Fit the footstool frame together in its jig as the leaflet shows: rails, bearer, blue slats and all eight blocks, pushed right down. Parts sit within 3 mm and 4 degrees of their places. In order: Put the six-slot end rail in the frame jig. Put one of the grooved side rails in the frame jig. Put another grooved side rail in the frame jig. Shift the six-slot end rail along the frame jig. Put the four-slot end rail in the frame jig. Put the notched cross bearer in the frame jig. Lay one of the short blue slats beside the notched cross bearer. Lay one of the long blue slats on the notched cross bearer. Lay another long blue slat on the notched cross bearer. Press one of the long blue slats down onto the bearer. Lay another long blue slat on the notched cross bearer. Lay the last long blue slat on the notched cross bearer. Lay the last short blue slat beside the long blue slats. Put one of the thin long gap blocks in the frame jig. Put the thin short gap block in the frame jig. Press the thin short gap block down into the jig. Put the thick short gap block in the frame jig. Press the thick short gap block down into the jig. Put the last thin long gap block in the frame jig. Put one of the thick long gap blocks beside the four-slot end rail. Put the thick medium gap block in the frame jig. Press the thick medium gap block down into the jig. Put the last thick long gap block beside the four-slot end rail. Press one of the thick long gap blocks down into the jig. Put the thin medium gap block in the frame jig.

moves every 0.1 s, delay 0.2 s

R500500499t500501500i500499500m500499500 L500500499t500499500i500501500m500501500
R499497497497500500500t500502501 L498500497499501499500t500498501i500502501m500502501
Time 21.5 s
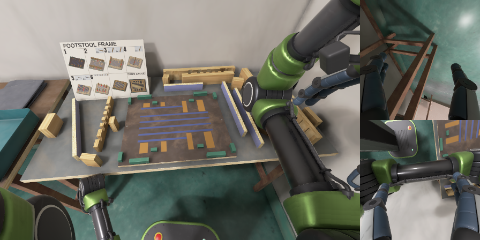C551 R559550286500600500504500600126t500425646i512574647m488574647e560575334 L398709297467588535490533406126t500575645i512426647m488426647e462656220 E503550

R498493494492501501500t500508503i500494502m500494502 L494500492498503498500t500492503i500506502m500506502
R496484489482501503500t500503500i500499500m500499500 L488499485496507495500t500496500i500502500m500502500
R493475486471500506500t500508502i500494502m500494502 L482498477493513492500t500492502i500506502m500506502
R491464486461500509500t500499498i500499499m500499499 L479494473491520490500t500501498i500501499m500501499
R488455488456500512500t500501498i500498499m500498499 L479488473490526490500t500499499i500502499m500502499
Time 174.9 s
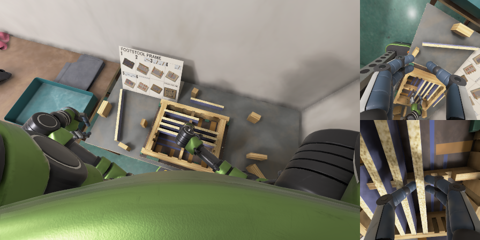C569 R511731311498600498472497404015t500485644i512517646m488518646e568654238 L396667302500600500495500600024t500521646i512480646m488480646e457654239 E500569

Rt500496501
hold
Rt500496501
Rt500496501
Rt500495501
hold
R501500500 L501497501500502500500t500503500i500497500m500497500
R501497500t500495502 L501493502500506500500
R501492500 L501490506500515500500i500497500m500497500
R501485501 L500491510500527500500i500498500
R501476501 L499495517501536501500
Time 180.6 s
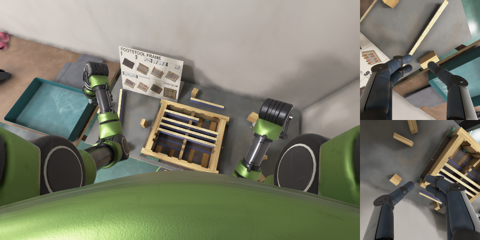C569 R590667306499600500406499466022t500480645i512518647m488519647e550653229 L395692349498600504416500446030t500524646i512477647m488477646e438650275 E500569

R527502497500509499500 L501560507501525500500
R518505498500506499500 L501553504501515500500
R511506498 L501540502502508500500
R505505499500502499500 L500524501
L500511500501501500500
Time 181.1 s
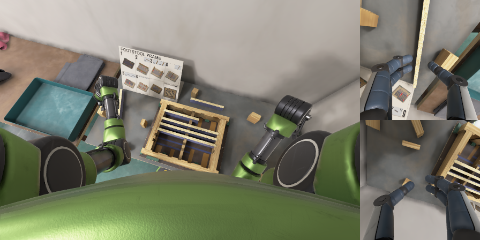C569 R605666304499600500402499482022t500480645i512518647m488519647e550654237 L397715352500600499400500492030t500524646i512477647m488477646e439651271 E500569

hold
hold
hold
L500504499
L500510499
L500521499
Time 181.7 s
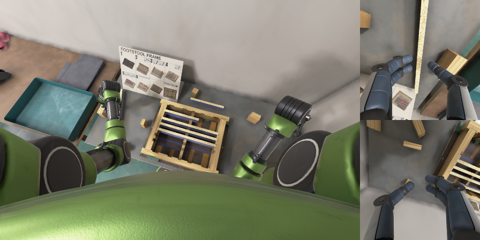C569 R606668305500600500401500484022t500480645i512518647m488519647e550654237 L397721352500600500400500495030t500524646i512477647m488477646e439651272 E500569

L500530499
L500537499501500500500
L500538499t500495500i500504500m500504500
L500532499t500494500i500505500
L500524499t500494500i500505500m500505500
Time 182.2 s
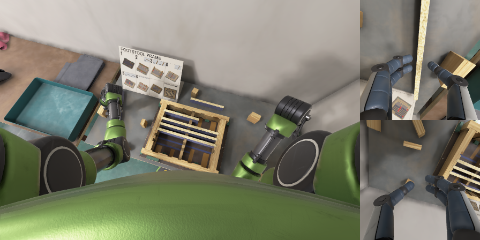C569 R606668305500600500401500484022t500480645i512518647m488519647e550654237 L397728353500600499400500495030t500524646i512477647m488477646e439650274 E500569

L500514499t500494500i500505500m500505500
Lt500494500i500505500m500505500
Lt500494500i500505500m500505500
Lt500497500i500505500m500505500
Lt500495498i500503499m500503499
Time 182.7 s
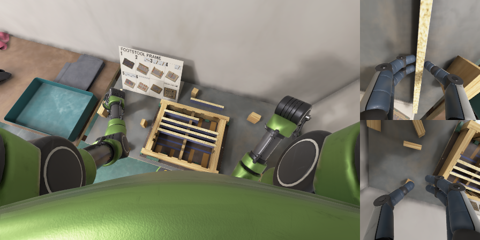C569 R606668305500600500401500484022t500480645i512518647m488519647e550654237 L397739353500600500400500495017t500517646i512483647m488483646e438649277 E500569

Lt500486493i500510496m500509496
Lt500478488i500516493m500516493
Lt500476487i500519492m500518492
Li500519491m500519492
Lt500478489
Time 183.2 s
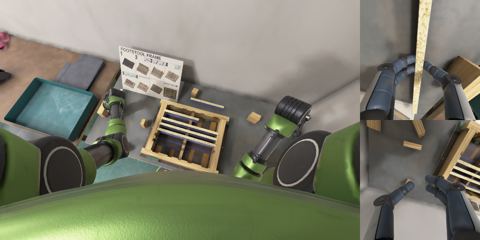C569 R606668305500600500401500484022t500480645i512518647m488519647e550654237 L397740353500600500400500495010t500512645i512485647m488485646e438649277 E500569

hold
hold
L500491499
L500480499
L500461500
L501444499500501500500
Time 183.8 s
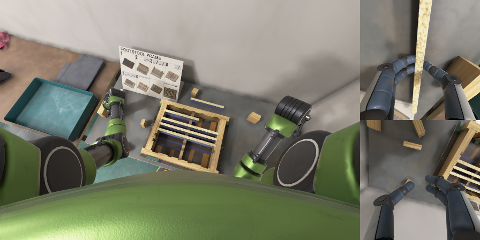C569 R606668305500600500401500484022t500480645i512518647m488519647e550654237 L397739352500600500400500495010t500512645i512485646m488485646e438649277 E500569

L505432497500502499500
L512429493500506499500
L529442486500514497500
L546459478500523496500
L559476472499529495500
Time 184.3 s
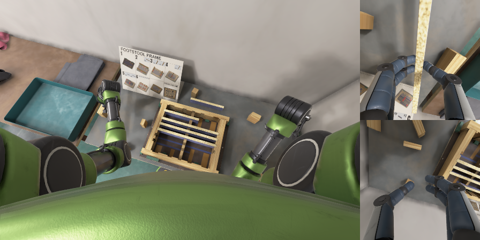C569 R606668305500600500401500484022t500480645i512518647m488519647e550654237 L399716352500600501400500498010t500512645i512485646m488485646e440652270 E500569

L565487469499533495500
L567493468498534494500
L568497468498534494500
R500499499 L568499468498534494500
L568500468497534494500
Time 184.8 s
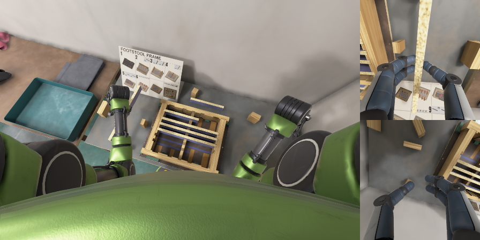C569 R606668305500600500401500484022t500480645i512518647m488519647e550654237 L420708343506600499406506533010t500512645i512485646m488485646e446655252 E500569

L568500468497534494500
L569500468496535495500
L569500468496535495500
L569500468495535495500
L569500468495534495500
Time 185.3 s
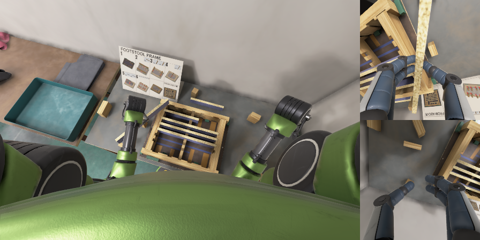C569 R606667305500600500401500484022t500480645i512518647m488519647e550654237 L447708331510599491431514571010t500512645i512485646m488485646e446654237 E500569

L569500468495534496500t500479490i500520491m500520491
L569501468495534497500
L569501468494534497500
L570503468494534497500
L570504468494534498500
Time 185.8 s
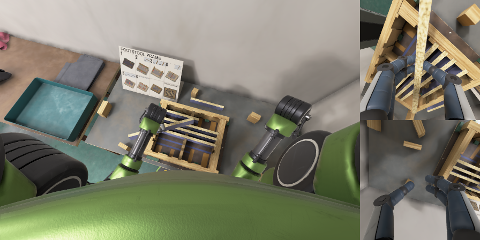C569 R606667305500600500401500484022t500480645i512518647m488519647e550654237 L477708318506598479476522595010t500512645i512485646m488485646e441654234 E500569

L567509469494533499500
L562514471494530499500
L545519479495522499500
L528521486497513499500
L513516493
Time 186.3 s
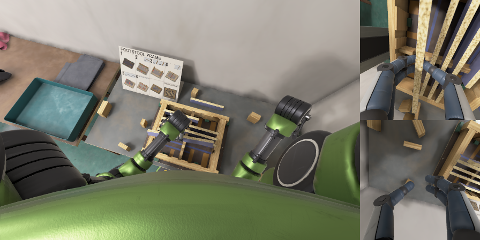C569 R606667305500600500401500484022t500480645i512518647m488519647e550654237 L501710307497596471516529594010t500512645i512485646m488485646e442655242 E500569

L505509497
hold
hold
hold
hold
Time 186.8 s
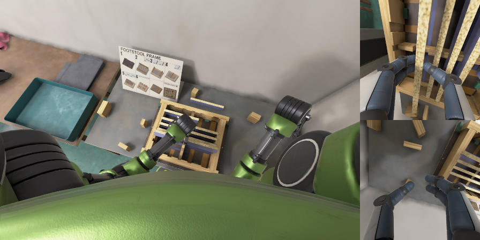C569 R606667305500600500401500484022t500480645i512518647m488519647e550654237 L508716304494595469527531591010t500512645i512485646m488485646e445655245 E500569

L499503499501500499500
L498506500502500499500
L498508500
L499508500
L499506500
hold
L498501500
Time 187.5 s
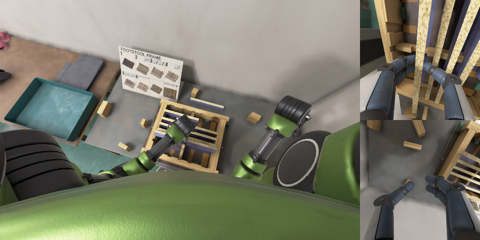C569 R606667305500600500401500484022t500480645i512518647m488519647e550654237 L508718304495596471527529592010t500512645i512485646m488485646e444655244 E500569

L497500500
L497502500501500501500
L498503500501500502500
L500503499501500503500
L500502500
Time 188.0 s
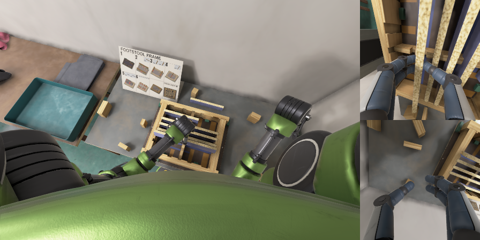C569 R606668305500600500401500484022t500480645i512518647m488519647e550654237 L507720304495596471527529592010t500512645i512485646m488485646e444655244 E500569

L501501502
L501500503501500500500
L500499500507500498500
L499499495513500496500t500480491
L498500490518500494500
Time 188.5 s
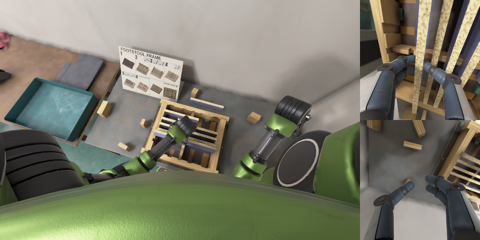C569 R606668305500600500401500484022t500480645i512518647m488519647e550654237 L508721305492596472526529592010t500512645i512485646m488485646e445655245 E500569

L497500489519500494500
L497500491515500495500
hold
hold
R500500499
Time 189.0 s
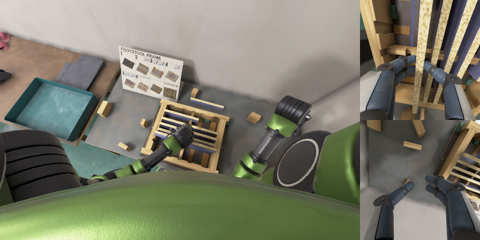C569 R606667305500600500401500484022t500480645i512518647m488519647e550654238 L508721303498600492527508596010t500513645i512486646m488486646e436654239 E500569

hold
hold
L499507497503500499500
L499513496506500498500
L498515497506500498500
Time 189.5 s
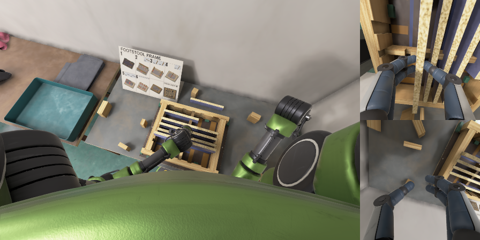C569 R606668305500600500401500484022t500480645i512518647m488519647e550654237 L507721303499600495528505596010t500513645i512486646m488486646e434654237 E500569

L499511498
L499506498
L499504497
L499502498
L500503499
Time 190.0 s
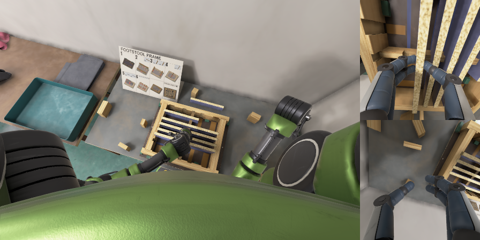C569 R606668305500600500401500484022t500480645i512518647m488519647e550654237 L507726302501600501528499596010t500513645i512486646m488486646e432653237 E500569

L500508499
L500513500t500478489
L499513499
L499510499
L499506499
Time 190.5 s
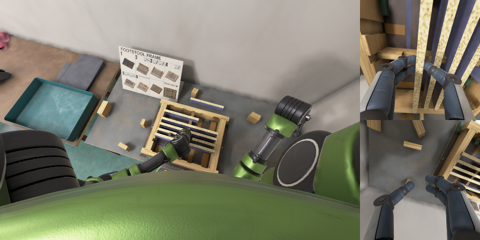C569 R606668305500600500401500484022t500480645i512518647m488519647e550654237 L507727302501600501528499596010t500513645i512486646m488486646e432653237 E500569

Lt500483493i500514494m500514494
Lt500494498i500505498m500505498
Lt500501500i500499500m500499500
Lt500502500i500498500m500498500
Lt500503500i500497500m500497500
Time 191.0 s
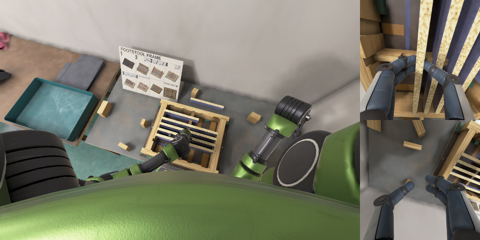C569 R606668305500600500401500484022t500480645i512518647m488519647e550654237 L507730302501600501528499596011t500513645i512486646m488486646e433653238 E500569

Lt500503500i500497500m500497500
hold
Lt500504500i500499500m500500499
Lm500501500
Lt500504500i500501500
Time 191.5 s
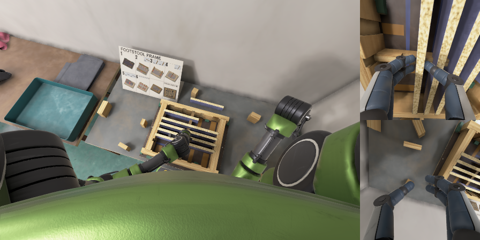C569 R606668305500600500401500484022t500480645i512518647m488519647e550654237 L507731302501600501527499596017t500516645i512482646m488482646e433653238 E500569

Lt500504501
hold
Lt500505502
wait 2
R497496502500499500500t500497500i500504500m500503500 L500491501t500505501
R494493507500497500500t500496500i500505500m500505500 L500480501
R486493517500492500500 L499459502
R477497527500487500500 L497441502500498500500t500501500
R468504537500483500500 L489428506500495500500t500499500i500499500m500499500
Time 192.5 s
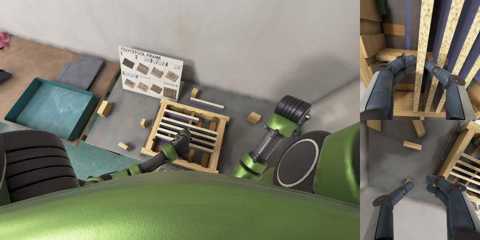C569 R606667305500600500402500483026t500478645i512521647m488521647e550654238 L507729302501600501528499596020t500520646i512483646m488483646e432653237 E500569

R462510542500480500500 L480424511500491500500
R460515546500479500500 L466429517500486501500
R459518547500478500500 L455436523500481501500m500499501
R459520547500478501500 L444446526499476501500
R459521547501478501500 L437455528499472501500
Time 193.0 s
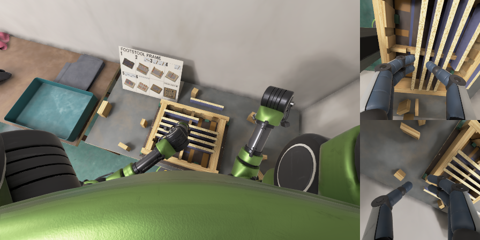C569 R596668317500600500407500464031t500476645i512523647m488523647e554654241 L503706305502600501522498598022t500521646i512482646m488482646e430652234 E500569

R459522546501478501500 L431464526500469501500
R459522546501478501500 L427471523500467501500
R460522546501478501500 L424475519500466501500
R460521547501478501500 L423477515500466501500
R460523546501478500500 L422477509500466501500
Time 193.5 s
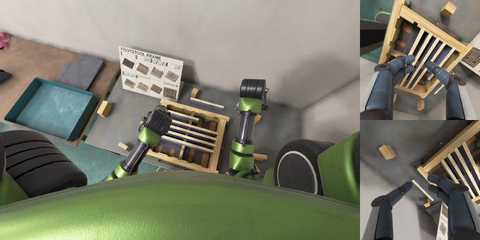C569 R578677338500600499423500436031t500476645i512523647m488523647e557655248 L478685315501600501483499599022t500521646i512482646m488481647e434652228 E500569

R460524546501478500500 L422477504500465502500
R461528545501479501500 L422478498500465502500
R463531543501480501500 L422478494500465502500
R466538540501482501500 L422478488500465501500
R469543536501483501500 L423478483499466501500
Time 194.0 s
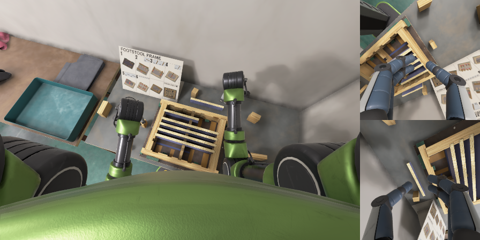C569 R562686356501600499446500416031t500476645i512523647m488523647e556654259 L447676319501600501440500580022t500521646i512482646m488481647e443652226 E500569

R474550531501485501500 L423479477499466501500
R478554525501488500500 L425481473499467501500
R485555517501491500500 L427485469499467501500
R490551511 L432491467499469501500
R495542506501497501500 L446499472499476501500
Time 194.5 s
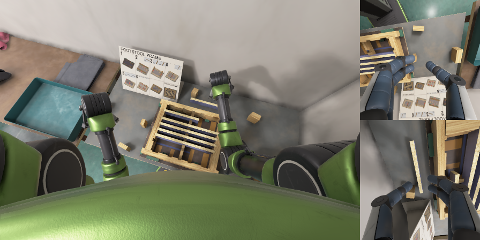C569 R549704370500600499466499406031t500476645i512523647m488524647e554652269 L417667312501600501411501545022t500521646i512482646m488481647e451653231 E500569

R498532502 L463506478500483501500
R500519500 L479507487
hold
hold
R500501499 L500501498499499501500
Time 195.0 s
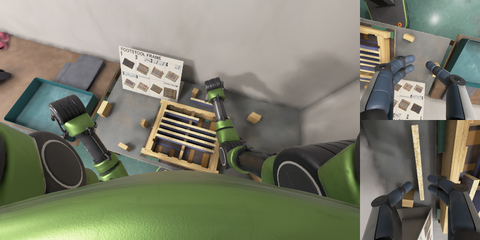C569 R547720374500600499471499404031t500476645i512523647m488524647e554652272 L397667302501600501401501515022t500521646i512482646m488481647e454654235 E500569

L500500499
R500500499 L500500499
hold
R501502499
R501506499
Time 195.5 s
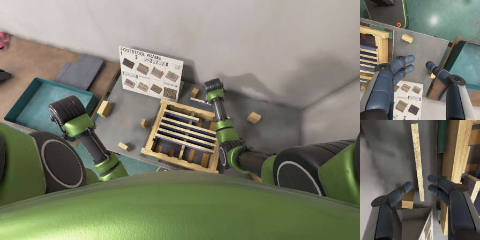C569 R547721374500600500471500404031t500476645i512523647m488524647e554652272 L396667302500600500401500514022t500521646i512482646m488481647e454654235 E500569

R500515499
R500525500
R500534500
R500539500
R500536499t500504501i500495500m500495500
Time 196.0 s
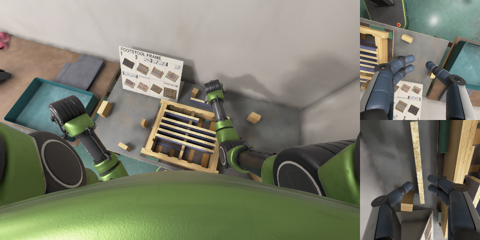C569 R547725374500600500471500404031t500476645i512523647m488524647e554651273 L396667302500600500401500514022t500521646i512482646m488481647e454654236 E500569

R500529498
R500518498t500504500i500495500m500495500
Rt500506500i500495500m500495500
Rt500506500i500495500m500495500
Rt500505500i500495500m500495500
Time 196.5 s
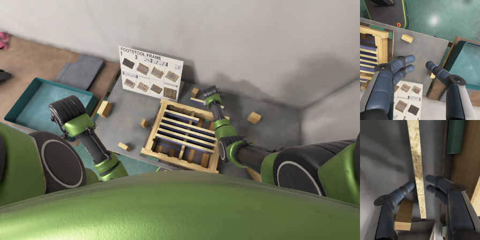C569 R547738374500600500471500404024t500479646i512520647m488520647e553650278 L396667302500600500401500514022t500521646i512482646m488481647e454654235 E500569

Rt500506500i500495500m500495500
Rt500502500i500499500m500499500
Rt500510496i500493497m500493497
Rt500519491i500486494m500486494
Rt500524486i500481491m500481491
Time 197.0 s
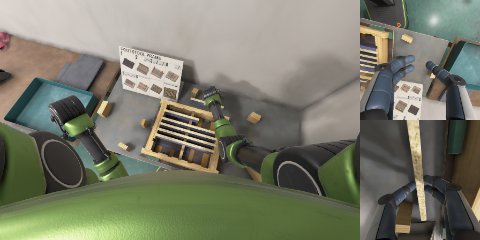C569 R547739374500600500471500404013t500485646i512514647m488515647e553650278 L396667302500600500401500514022t500521646i512482646m488481647e454654235 E500569

Rt500523487
Ri500480491m500480491
Rt500522489
hold
hold
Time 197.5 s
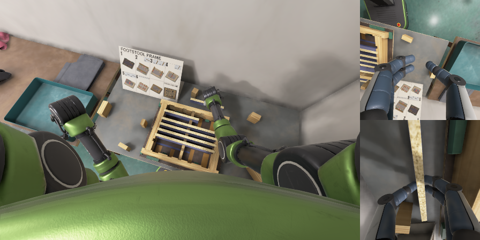C569 R547739374500600500471500404010t500487644i512514647m488514646e553650278 L396667302500600500401500514022t500521646i512482646m488481647e454654235 E500569

R500491500
R500480500
R500461500
R500443499
R497431495
R492428488498500500500
R479442472496500500500
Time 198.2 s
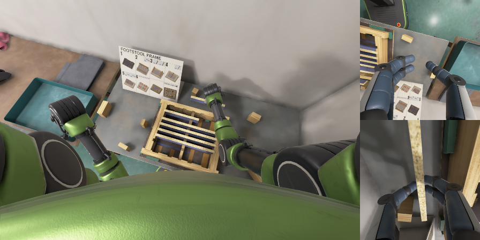C569 R547732374500600500471500404010t500487644i512514647m488514646e553651274 L396667302500600500401500514022t500521646i512482646m488481647e454654235 E500569

R466459456494500501500
R455477444492500501500
R450488438491500502500
R449494436491500502500
R449498434491500502500
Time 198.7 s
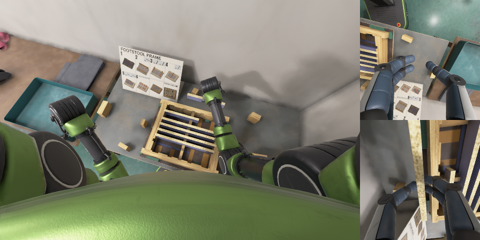C569 R538709363500600496471496404010t500487644i512514647m488514646e553653264 L396667302500600500401500514022t500521646i512482646m488481647e454654235 E500569

R449500435491500502500
R448500434490500502500
R448500435490500501500
R448501435491500501500
R449502435491500502500
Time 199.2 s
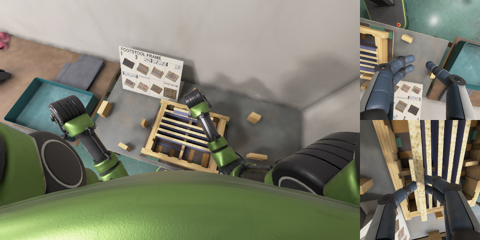C569 R520707340498599485472485405010t500487644i512514647m488514646e555655253 L396667302500600500401500514022t500521646i512482646m488481647e454654236 E500569

R449505435491500502500
R451509437491500502500t500521490
R455515443492501502500
R467520457493501501500
R480522473
